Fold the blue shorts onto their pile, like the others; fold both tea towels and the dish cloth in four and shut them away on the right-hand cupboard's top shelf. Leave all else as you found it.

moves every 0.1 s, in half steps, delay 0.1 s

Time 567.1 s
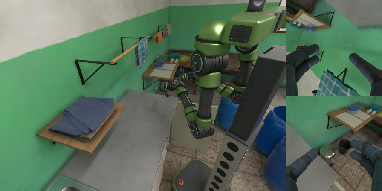C534 R571664562471544585589480540059t500462646i512537647m488537647e666658466 L526659516480543588405516471055t500536645i512465647m488465647e574658391

R461468524473514532500 L490468526475512538500
R461466524472514534500 L491468524475510538500
R462464522472512534500 L489466524475510538500
R460462521472510534500 L488464521476508536500t500501500i500499500m500499500
R458458520472510534500 L487462518476506536500
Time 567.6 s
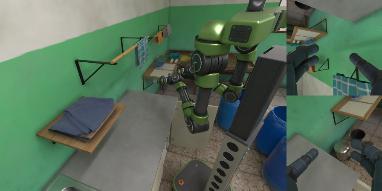C534 R563659567468552579594508533059t500462646i512537647m488537647e657660473 L523653521475552582403487478056t500537645i512464647m488464647e571659401

R461458519473508532500 L487460517476504534500
R473470513481506523500 L492472510482502525500
R488484504491502512500 L496484505
hold
hold
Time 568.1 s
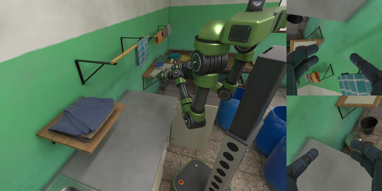C534 R556652571461558571592532524059t500462646i512537647m488537647e650659480 L521647525465558574408463485057t500538645i512464647m488464647e569659409

R501498496
hold
L501500498
R492490503493500506500 L497492501495502507500
R479474509485502518500 L492476505487502518500
